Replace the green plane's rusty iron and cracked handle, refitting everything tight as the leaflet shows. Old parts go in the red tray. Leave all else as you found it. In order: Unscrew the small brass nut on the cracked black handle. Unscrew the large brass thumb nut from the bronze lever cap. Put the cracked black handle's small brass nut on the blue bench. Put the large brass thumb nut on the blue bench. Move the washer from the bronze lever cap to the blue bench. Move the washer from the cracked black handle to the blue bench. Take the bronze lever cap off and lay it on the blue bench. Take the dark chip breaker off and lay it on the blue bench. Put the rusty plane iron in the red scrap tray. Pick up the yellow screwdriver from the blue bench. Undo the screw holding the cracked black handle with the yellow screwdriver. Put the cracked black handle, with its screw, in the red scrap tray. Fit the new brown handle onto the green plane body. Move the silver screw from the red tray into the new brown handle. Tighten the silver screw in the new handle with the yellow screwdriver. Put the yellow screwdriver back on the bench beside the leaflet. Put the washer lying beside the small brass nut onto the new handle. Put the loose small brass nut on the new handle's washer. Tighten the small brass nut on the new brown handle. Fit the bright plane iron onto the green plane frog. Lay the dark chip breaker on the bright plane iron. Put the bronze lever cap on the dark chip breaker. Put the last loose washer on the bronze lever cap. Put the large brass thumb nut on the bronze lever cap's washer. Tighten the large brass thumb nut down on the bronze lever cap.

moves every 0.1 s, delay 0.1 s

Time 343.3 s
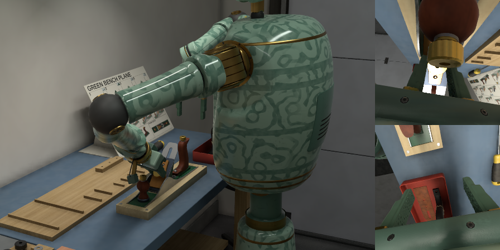C517 R504641719500600500411500545080e559564767 L478667651533571562421485559030e465589551

L502504498515536536510
L502504498503509512507
L503504498490479485500
L502504499484464470500
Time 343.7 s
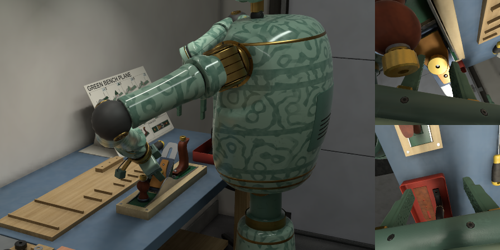C517 R504641718500600500411500545080e559564767 L478667651533571562447459574040e467592548

L502504499482461468500e487498523
L502504498482461468500e486495524
L502504498481462469500e486495525
L503504498481462469500e486495526
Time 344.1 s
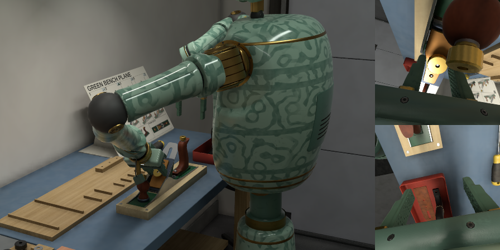C517 R504641718500600500411500545080e559564767 L478667651533570563407515532037e464588551

L503503499484467472462e485493528
L502504499496494498500e492505518
L502504499509525527500e501521508
L502505498516540541500
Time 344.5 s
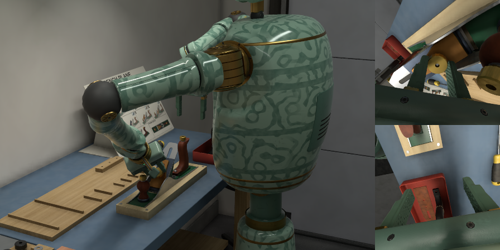C517 R504641719500600500411500545080e559564767 L478666651534570563409543501029e461582555

L502505498518544544500
L501505498517543543500
L501505498517542542500
L501505498517540540500
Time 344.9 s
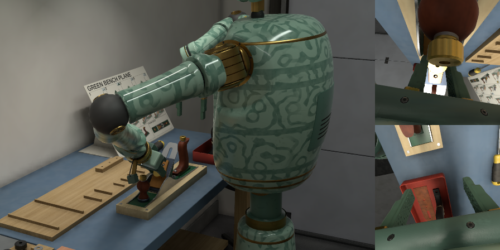C517 R504641718500600500411500545080e559564767 L478666651533571562421484560029e465589550

L501505498515535535510
L501505498503508511509
L501505498490479484500
L503503499483463470500
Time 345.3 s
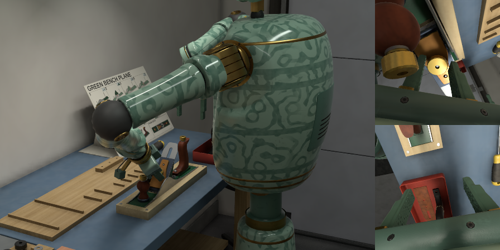C517 R504641718500600500411500545080e559564767 L478667651533571563447459574038e467592548

L503503499481460467500
L503504498481461468500e486496523
L502504498482462468500e485494525
L502504499482462468500e485494526
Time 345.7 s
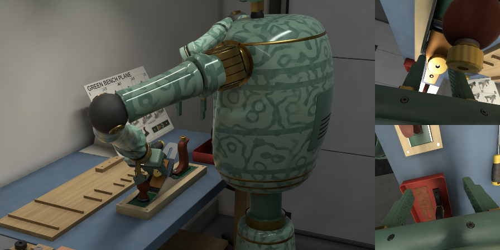C517 R504641718500600500411500545080e559564767 L478667651533570563407515533038e465588550

L503503499484467472462e485492529
L503504498495494498500e493506518
L502504498508524527500e501521507
L501504498516540541500
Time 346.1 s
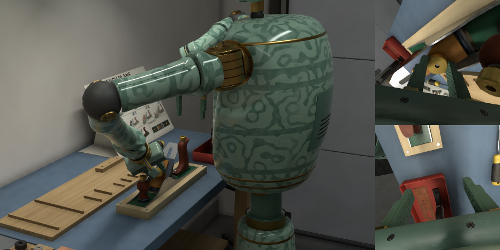C517 R504641719500600500411500545080e559564767 L478667651534570563409542502030e461582555

L501504498518543543500
L501504498518542543500
L501504498516539540500
L502504498510526527500
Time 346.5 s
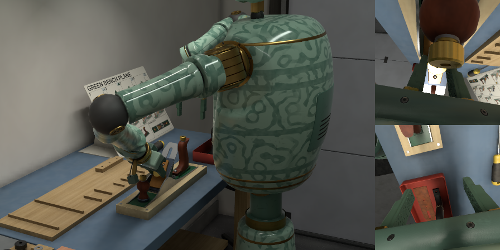C517 R504641719500600500411499545080e559564767 L478667651533571563420486559030e465589550

L502504498504511513500
hold
hold
L502504498507517519500
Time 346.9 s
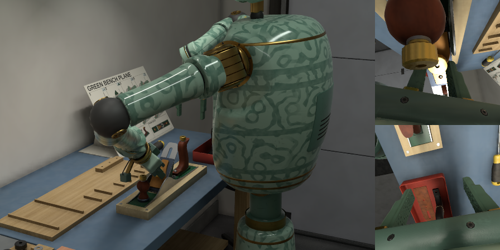C517 R504641719500600500411500545080e559564767 L478667651533571562433471568030e466591549

L502504498511528529510
L502504498503509511508
L502504498491480485500
L502504499483464470500
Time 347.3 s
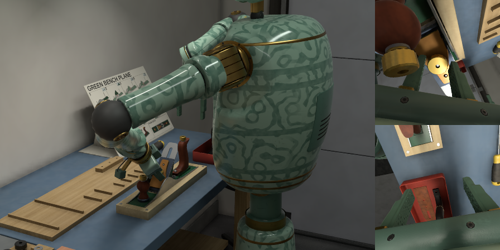C517 R504641718500600500411500545080e559564767 L478667651533571563447459574038e467592548

L502504499481461467500
L502504499481461468500e486495524
L502504498481461468500e485492525
L502504498481461468500e486494525
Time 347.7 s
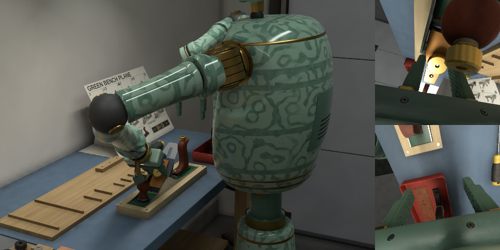C517 R504641718500600500411500545080e559564767 L478667651534570563407515533038e464589551

L503504499484467472462e486494527
L503504499496494499500e493506518
L503504498508524527500e501521508
L502504498515540540500e505528502
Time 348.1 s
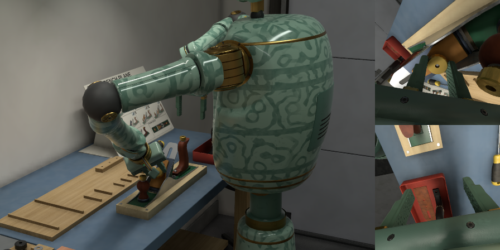C517 R504641718500600500411500545080e559564767 L478667651533570563409542502031e461582555

L501504498517543543500e503524505
L501504498518542542500
L501504498518543543500
L502504498518541541500
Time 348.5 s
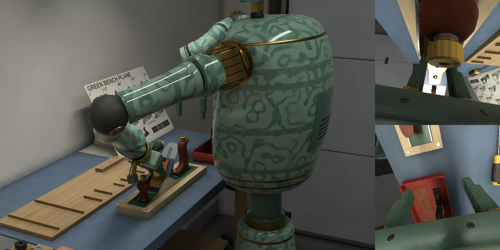C517 R504641719500600500411500545080e559564767 L478667651534571562421485560031e465589550

L502504498515535535510
L502504498503508511507
L502504498491479484500
L502504499484464470500
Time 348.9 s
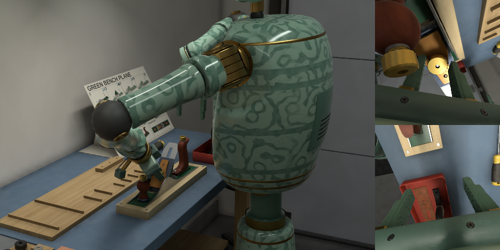C517 R504641718500600500411500545080e559564767 L478667651533571563447459574038e467592548

L502504499482461468500e486497524
L502504499481461468500e485494525
L502504498481461468500e486495525
L503504498481462468500e486495525
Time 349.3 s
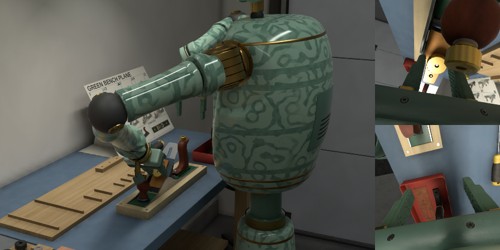C517 R504641719500600500411500545080e559564767 L478667651533570563407515533038e464588551

L504503499484467472462e486494526
L503504499496495499500e493506518
L502504498508524526500e501521508
L502505498516540541500e504527503
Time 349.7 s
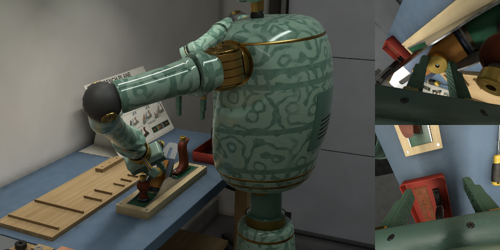C517 R504641718500600500411500545080e559564767 L478666651534570563409542502031e461582555

L502505498518543543500e503524505
L502505498517543543500e502522508
L502505498517543543500e501520510
L502504498518542542500
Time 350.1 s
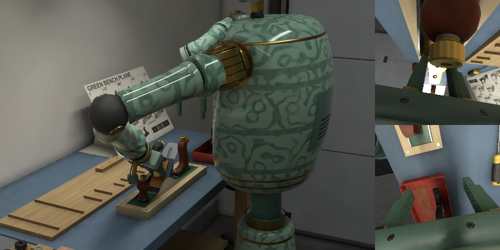C517 R504641718500600500411500545080e559564767 L478667651533571563420486558030e465589550

L501505498515537537508
L501505498503510512500
L502504498491482487500
L502504498488475480500
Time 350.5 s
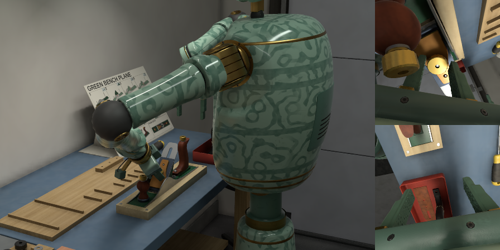C517 R504641718500600500411500545080e559564767 L478667651533570563447459574037e467592548

L502504498490482486500
L502504498493487491500
L502504499493488493500
L502505498493488493500
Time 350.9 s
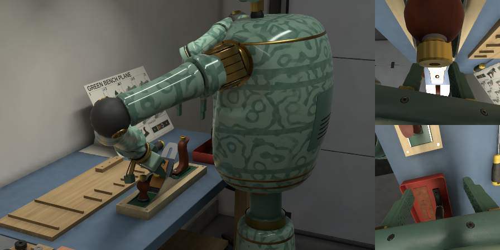C517 R504641718500600500411500545080e559564767 L478666651533570563420485558037e466590549

L502505498493487491500e489502521
L502504498489478483500
L502504498484469475500
L503504499482463470500
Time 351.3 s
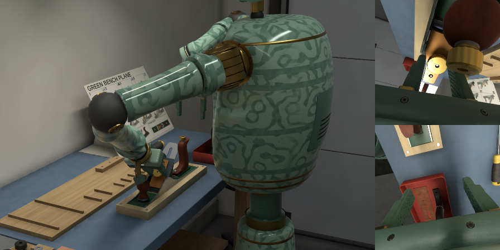C517 R504641718500600500411500545080e559564767 L478667651533570563407516532037e464588551

L504504499484467472462e485493528
L503504498495494498500e491503520
L502504499508525527500e500519509
L501504499516540541500
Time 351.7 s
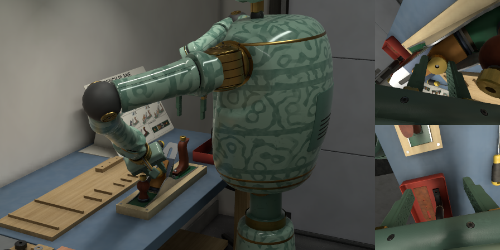C517 R504641719500600500411500545080e559564767 L478667651534570563409542501030e461582555

L503504498498500503500
hold
hold
hold
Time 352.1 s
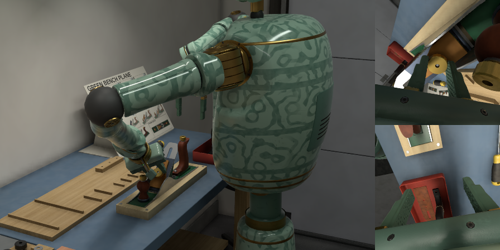C517 R504641719500600500411500545080e559564767 L478667651534570563409540505029e462585553

hold
L502505498503511515500
L502505498506517522500
L502505498507520525500
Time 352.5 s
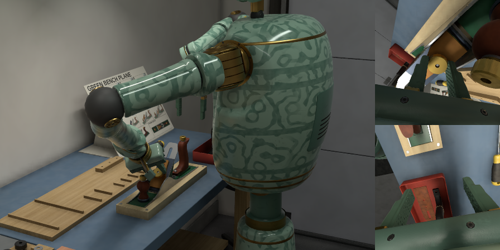C517 R504641719500600500411500545080e559564767 L478667651533571563407533512029e463585553

L502505498507520524500
L502505498508522524500
L502504498507521522500
L502504498504514517500
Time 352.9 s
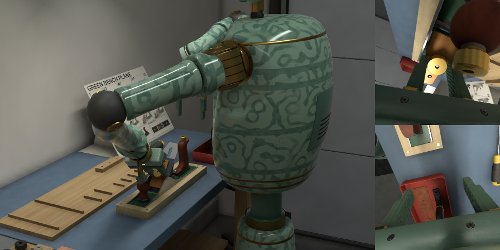C517 R504641718500600500411500545080e559564767 L478667651532571563407510537031e464587551

L502504498502508511500
L502504498
L502504498500504508500
hold
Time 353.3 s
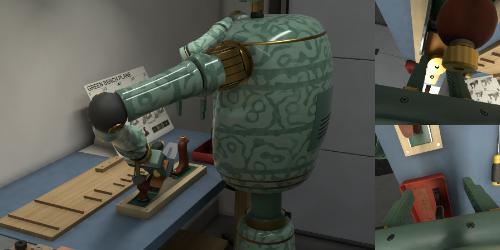C517 R504641719500600500411500545080e559564767 L478667651532571563410503543031e464588551

hold
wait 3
L503503498
hold
hold
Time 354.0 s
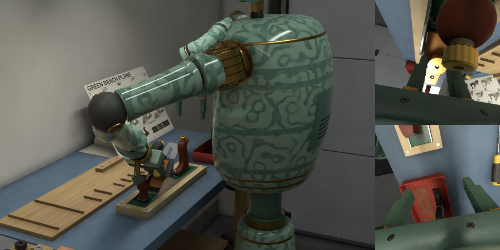C517 R504641719500600500411500545080e559564767 L478667651532571563410503543031e464588551

hold
L503504498500503506500e496513514
Le496513514
hold
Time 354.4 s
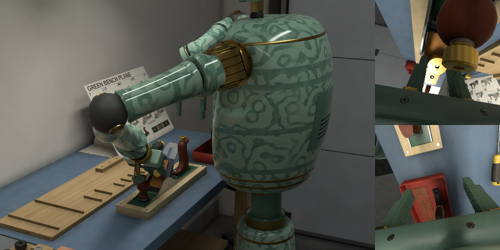C517 R504641719500600500411500545080e559564767 L478667651532571563410503543031e464588550

L503504498499503507500
L503504498499503507510
hold
hold
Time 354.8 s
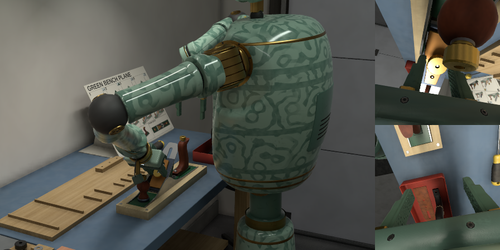C517 R504641719500600500411500545080e559564767 L479667651532571562410503543041e465589550

L501505498
hold
L499500493
L497492487
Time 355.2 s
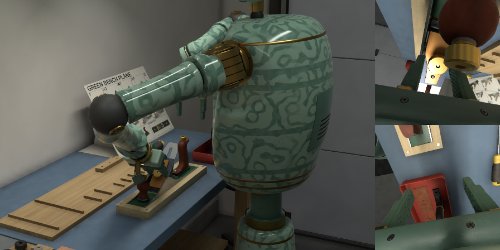C517 R504641718500600500411500545080e559564767 L479667651532571563410503543041e465589550

L496484481498507512500
L497479476496514519539
L499475473494524526500
L502472472492534531500
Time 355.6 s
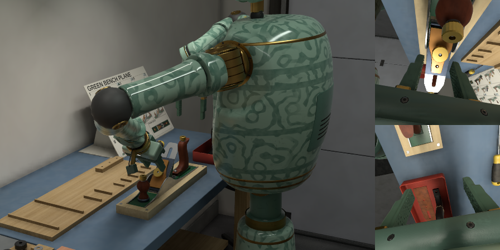C517 R504641718500600500411500545080e559564767 L476658643529577558416491553059e468583543

L502469471489540533500e487474514
L501468471488542532500e485473519
L502469471487542527500e484473522
L504471472486541522500
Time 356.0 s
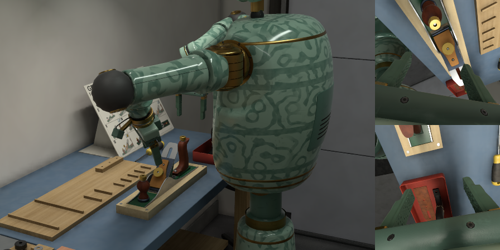C517 R504641718500600500411500545080e559564767 L475643633515593535466472590080e470573539

L504477479487534514500
L504484486489525508500
L504492492493514503500
hold
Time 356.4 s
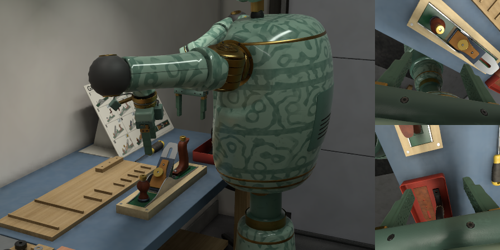C517 R504641718500600500411500545080e559564767 L474634626508598516510484598080e468565541

L505500497499502500500
hold
hold
hold
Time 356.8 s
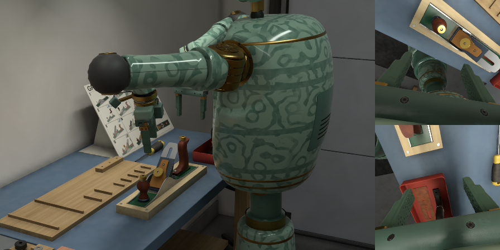C517 R504641718500600500411500545080e559564767 L474634625508599515512485598080e468564542

hold
hold
hold
hold
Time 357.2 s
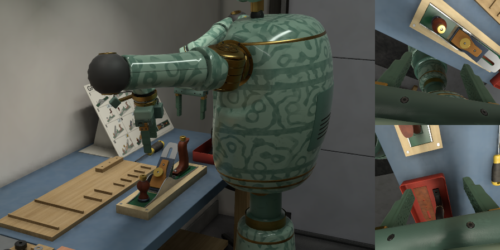C517 R504641718500600500411500545080e559564767 L474634625508599514512485598080e468564542

hold
hold
hold
hold
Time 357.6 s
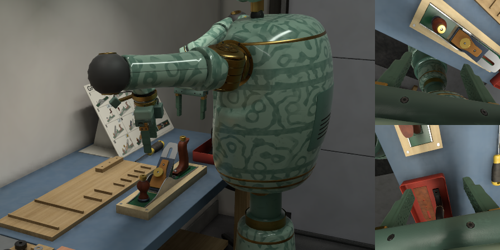C517 R504641718500600500411500545080e559564767 L474634625508599514512485598080e468564542

done
